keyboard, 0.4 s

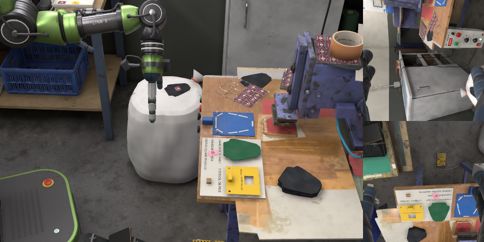R -83 863 1098, 0 100 -1, 3 1 100, 126, tips 0 -75 146, 12 74 147, -12 74 147. L -301 863 1476, 95 31 -3, -31 95 0, 126, tips 0 75 145, 12 -74 147, -12 -74 147. Base. Camera 1110, -1 65 76, 100 1 0

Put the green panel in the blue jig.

R> a3 r1 s4 L> a3 r2 s5 B 38 4 -0.2
